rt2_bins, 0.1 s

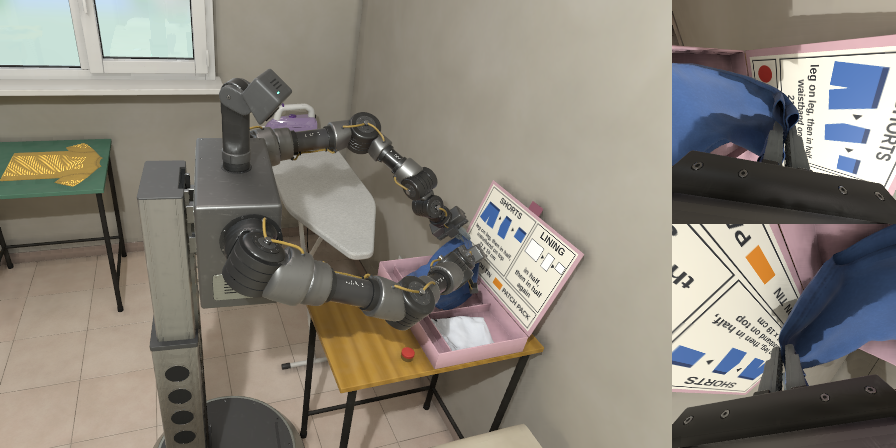R 790 81 179, 67 64 -39, -63 21 -75, 7. L 789 155 204, 78 3 -62, 62 -21 76, 6. Base. Camera 4 -1035 1049, 23 82 -53, 97 -22 9

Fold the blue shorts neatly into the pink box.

0 127 127 124 125 129 132 244 125 127 123 126 128 132 246 128 128 128
